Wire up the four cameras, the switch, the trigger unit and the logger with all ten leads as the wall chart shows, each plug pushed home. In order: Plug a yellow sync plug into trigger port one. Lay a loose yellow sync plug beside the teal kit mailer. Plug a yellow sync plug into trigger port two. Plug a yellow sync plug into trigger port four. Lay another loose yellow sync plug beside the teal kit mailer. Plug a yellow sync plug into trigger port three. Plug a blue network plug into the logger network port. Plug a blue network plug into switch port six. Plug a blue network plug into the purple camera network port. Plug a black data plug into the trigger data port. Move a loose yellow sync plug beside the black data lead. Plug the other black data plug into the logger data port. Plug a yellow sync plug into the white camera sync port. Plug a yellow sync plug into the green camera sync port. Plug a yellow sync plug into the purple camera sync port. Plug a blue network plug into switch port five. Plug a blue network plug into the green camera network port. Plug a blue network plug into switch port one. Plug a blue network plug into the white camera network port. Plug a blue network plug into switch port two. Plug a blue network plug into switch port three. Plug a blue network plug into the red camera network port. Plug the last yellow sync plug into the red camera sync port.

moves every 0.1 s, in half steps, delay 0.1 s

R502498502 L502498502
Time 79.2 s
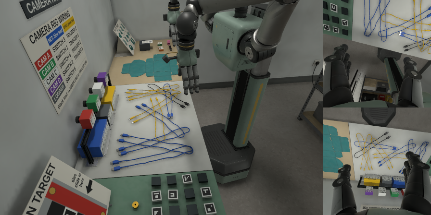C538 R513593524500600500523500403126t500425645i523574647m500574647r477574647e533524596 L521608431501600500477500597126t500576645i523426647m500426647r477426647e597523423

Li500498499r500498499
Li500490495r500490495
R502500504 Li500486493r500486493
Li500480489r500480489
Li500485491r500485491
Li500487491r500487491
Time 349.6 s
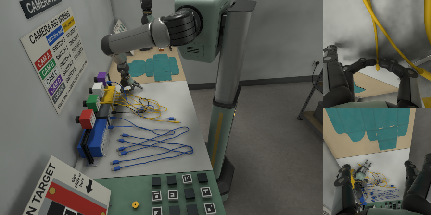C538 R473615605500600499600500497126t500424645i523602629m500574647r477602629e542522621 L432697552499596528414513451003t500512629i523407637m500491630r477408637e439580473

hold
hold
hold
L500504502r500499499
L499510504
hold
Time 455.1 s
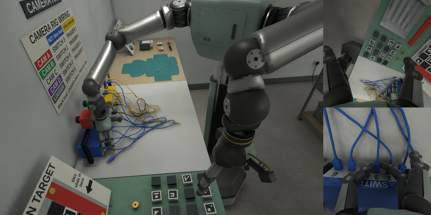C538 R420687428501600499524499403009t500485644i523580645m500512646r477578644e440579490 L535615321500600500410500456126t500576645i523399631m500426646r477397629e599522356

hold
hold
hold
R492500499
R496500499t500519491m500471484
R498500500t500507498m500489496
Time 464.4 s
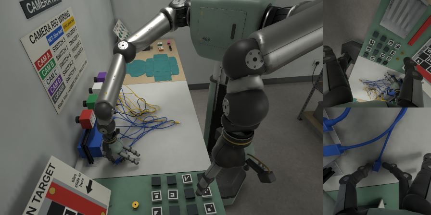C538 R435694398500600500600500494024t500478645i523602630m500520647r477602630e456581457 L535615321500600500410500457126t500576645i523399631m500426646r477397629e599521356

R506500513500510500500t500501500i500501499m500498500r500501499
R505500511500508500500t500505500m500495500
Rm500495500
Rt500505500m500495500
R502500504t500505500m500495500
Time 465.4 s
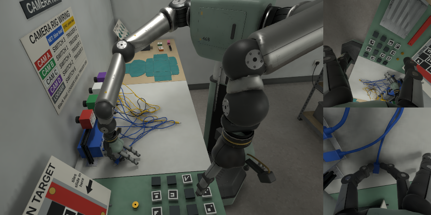C538 R436694399499600500599501489011t500484644i523599632m500513646r477598633e455582459 L535615321500600500410500456126t500576645i523399631m500426646r477397629e599521356

R504460503i500494505r500494505
R508442503i500493505r500493505
R515432504i500493505r500493504
R516416512i500494504r500494504e474448519
R516408518500502500500i500494504r500493504e471444530
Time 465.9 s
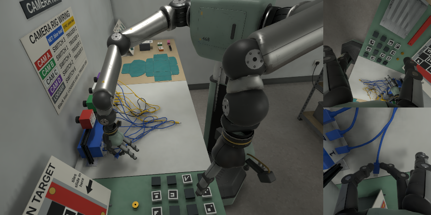C538 R438681400499600500599501489011t500484644i523590639m500513646r477588640e450575463 L535615321500600500410500457126t500576645i523399631m500426646r477397629e599521356

R509430521500516500500e479462525
R500462520500530498500
R495478521500536498500i500499500r500497501
R495482521502536500500
R491482525502536500500r500497501
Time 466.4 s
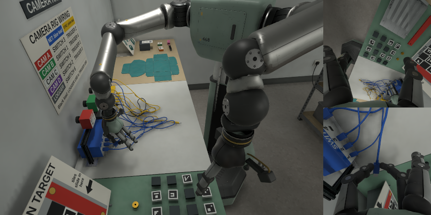C538 R439668404500600499596500471011t500484644i523584643m500513646r477582643e444566472 L535615321500600500410500456126t500576645i523399631m500426646r477397629e599522356

R491480527500536500500i500497501r500497501
R490482530500538500500e491490521
R489482528500536500500i500496502r500498501e492484517
R487480528500536500500i500496502e492482517
R488482530500538500500e493480521
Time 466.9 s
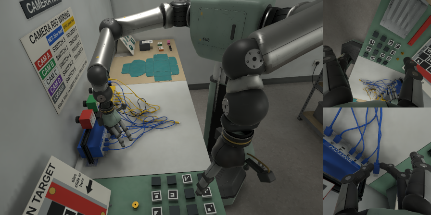C538 R436663411499600500578501438011t500484644i523580644m500513646r477578645e440563479 L535615321500600500410500457126t500576645i523399631m500426646r477397629e599522356

R487482528500538500500e494478519
R488482530502536500500e497486521
R490480530502536498500e494490517
R489480528500536498500e494482519
R489482528500536500500e494486519
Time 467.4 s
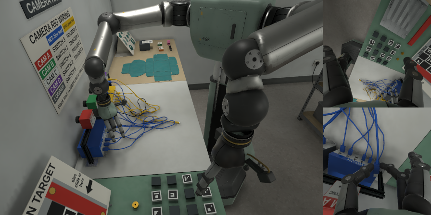C538 R432658419500600501552500414011t500484644i523578645m500513646r477578645e438559486 L535615321500600500410500456126t500576645i523399631m500426646r477397629e599522356

R489484526500536500500e494496519
R491488521500532500500e496500515
R490490513500526500500e499490504
R479490513500518500500e502482498
R469490512e500486500
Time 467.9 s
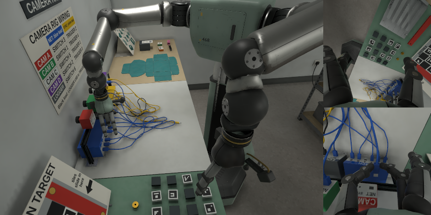C538 R429655424500600500527500404011t500484644i523578645m500513646r477578645e436556492 L535615321500600500410500456126t500576645i523399631m500426646r477397629e599522356

R467492508
R470496504
R484496500
R496498500
hold
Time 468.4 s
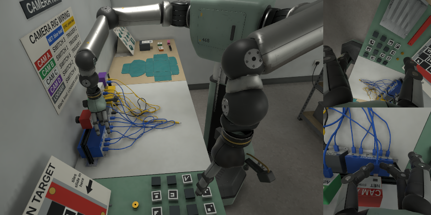C538 R421654425500600500524500403011t500484644i523578645m500513646r477578645e437554492 L535615321500600500410500456126t500576645i523399631m500426646r477397629e599522356

hold
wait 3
R498500500
R492500501
R490498501500500498500
R490498501
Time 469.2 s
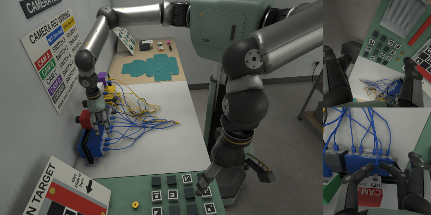C538 R420654425500600500524500403011t500484644i523578645m500513646r477578645e437554491 L535615321500600500410500456126t500576645i523399631m500426646r477397629e599522356

R490498501500500498500
R492498501
R492498501
R492500501
R492500501
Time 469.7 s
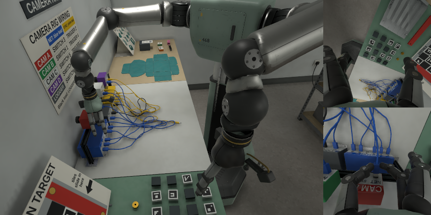C538 R417654425502600500524500403011t500484644i523578645m500513646r477578645e437554490 L535615321500600500410500457126t500576645i523399631m500426646r477397629e599522356

R492498501
R492498501
R492500501
hold
hold
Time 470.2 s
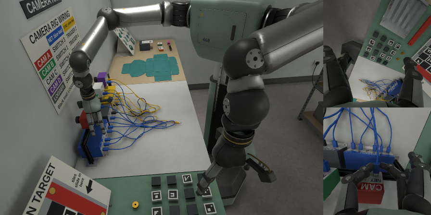C538 R416654425502600500524500403011t500484644i523578645m500513646r477578645e437554489 L535615321500600500410500456126t500576645i523399631m500426646r477397629e599522356

hold
R498498502
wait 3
Rt500520491i500501499m500470484r500501499
Rt500524488m500465478r500501500
R492498499i500500499m500464478
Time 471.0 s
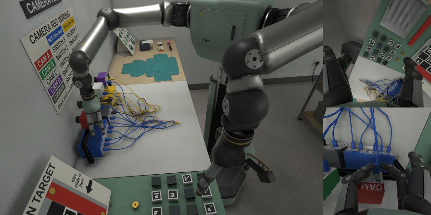C538 R415655425502600500524500403010t500485644i523578645m500512646r477578645e437554489 L535615321500600500410500457126t500576645i523399631m500426646r477397629e599522356

R488498498
R484498498i500499501r500499500
R480498499
hold
hold
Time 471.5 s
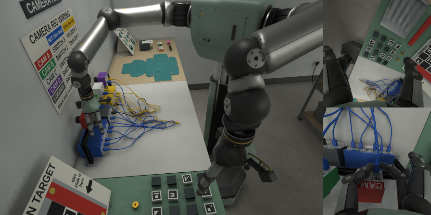C538 R414654425502600501524500403010t500485644i523578645m500512646r477578645e437555488 L536615321500600500410500456126t500576645i523399631m500426646r477397629e599522356

hold
R490498501
hold
hold
hold
R494500501
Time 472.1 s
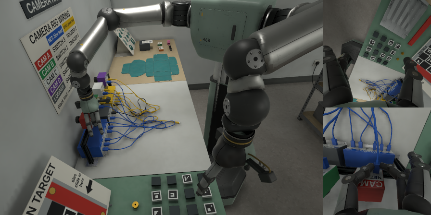C538 R413654425502600501524500403010t500485644i523577645m500512646r477578645e437555488 L535615321500600500410500456126t500576645i523399631m500426646r477397629e599522356

R498500500t500519491m500471484
R500500500t500506498m500490496
Rt500499500m500500501
R500500502m500501500
R502496502m500499500
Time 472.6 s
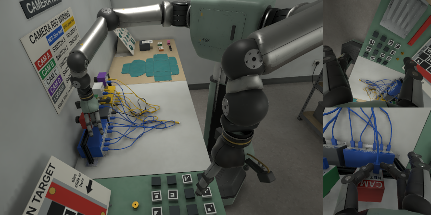C538 R413654424502600500523500403013t500483644i523577645m500514647r477578645e437555488 L535615321500600500410500457126t500576645i523399631m500426646r477397629e599522356

R510480503m500499499
R523464503t500499500m500500499
R547456508t500495500i500502499m500504499r500502499e498472516
R568462512500496500500t500491500i500513493m500510500r500512494e498464518
R558478515500484500500t500488501i500519489m500513501r500517491e500474512
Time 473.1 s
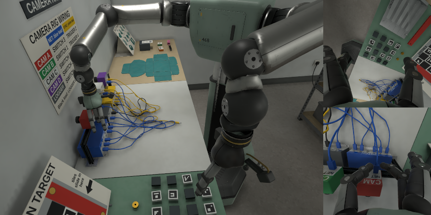C538 R420648425502600500524500403018t500480644i523579645m500516646r477579644e437551492 L535615321500600500410500457126t500576645i523399631m500426646r477397629e599522356

R540496513500470500500t500492501i500518488r500514492e500490504
R534508516500464500500i500512491r500512491e499498508
R539510519500464500500t500498500i500507494r500508493e499502508
R541510521500464500500i500505496r500507494e499500508
R541510521500464500500t500499500
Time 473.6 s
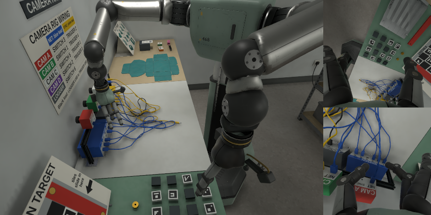C538 R432648429501600500550500414038t500471645i523600631m500527647r477599632e436547497 L535615321500600500410500456126t500576645i523399631m500426646r477397629e599522356

R543510521500464500500
R543512521500466500500
R543512521500466500500
R541512523500464500500
R541510523500464500500
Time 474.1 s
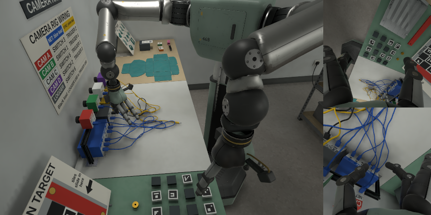C538 R443651435501600501576500435039t500471645i523603629m500527647r477602630e436548500 L535615321500600500410500456126t500576645i523399631m500426646r477397629e599522356

R541510521498464500500
R543510519498464500500
R543512521500464500500
R541512521500464500500
R543512521500464500500
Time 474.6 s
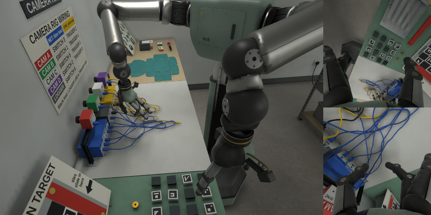C538 R454655440500600500594500465039t500471645i523602629m500527647r477602630e435549503 L535615321500600500410500456126t500576645i523399631m500426646r477397629e599522356

R543510521500466500500
R541510521500466500500
R537510520500468502500
R534510518500472500500
R526506513500480500500
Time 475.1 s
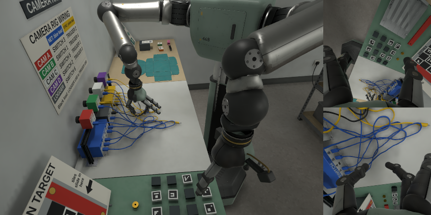C538 R464658446500600500600500496039t500471645i523602629m500527647r477602630e435550503 L535615321500600500410500456126t500576645i523399631m500426646r477397629e599522356

R517502508500486500500
R509500505500492500500
R504500503
hold
hold
Rt500499500m500501500
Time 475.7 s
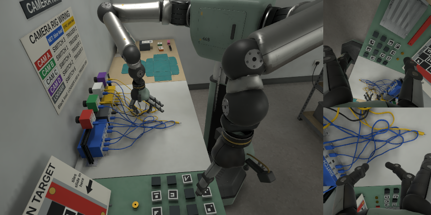C538 R467659447500600500600500505039t500471645i523602629m500527647r477602630e435551502 L535615321500600500410500456126t500576645i523399631m500426646r477397629e599522356

Rt500493502m500507502
Rt500478505m500522504
Rt500463502m500536502
Rt500464499m500537498
Rt500472496m500526496
Rt500484496
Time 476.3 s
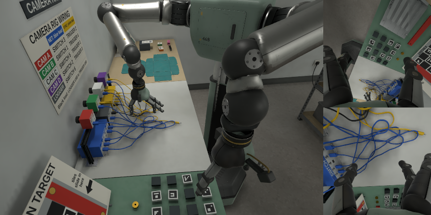C538 R467659447500600500600500505103t500440649i523602629m500561650r477602630e435551502 L535615321500600500410500457126t500576645i523399631m500426646r477397629e599522356

hold
hold
R513504504500490500500t500500499m500499500
R525510509500482500500t500504499m500495500
R536516514500474500500t500507499m500492499
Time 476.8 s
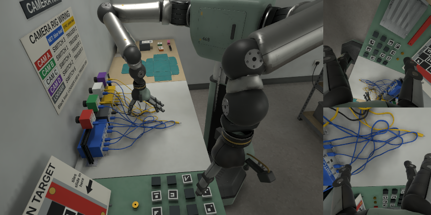C538 R469660448500600500600500510126t500427646i523602629m500573647r477602630e435551502 L535615321500600500410500456126t500576645i523399631m500426646r477397629e599522356

R540518517500468498500t500509499m500490499
R544520517502466498500t500510500m500490500e503510473
R546522516502464498500t500509500m500490500e504510465
R546520516500464498500t500507500m500489500
R544520517500466498500t500506500m500489500
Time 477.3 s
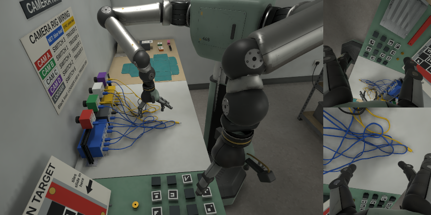C538 R480665452501600502592498539100t500440645i523602629m500557647r477602630e436554496 L535615321500600500410500457126t500576645i523399631m500426646r477397629e599522356

R545522519502464500500t500506500m500489500
R545520519502466500500t500507500m500489496
R544520517500466498500t500508500m500489491e507532477
R544520517500464498500t500509499m500489487e506538481
R544520517502464498500t500509497m500490488e507536475
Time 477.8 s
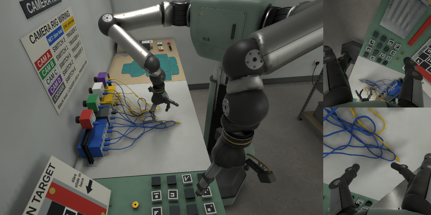C538 R491671456502600503576497565075t500447645i523602629m500540643r477602630e437561488 L535615321500600500410500456126t500576645i523399631m500426646r477397629e599522356

R542518515502466498500t500509494m500490493e510526468
R536516514502466498500t500509491m500490497
R532516512500466498500t500509488m500491499
R540524515500466500500t500509488
R551532522502466500500t500509492m500494499
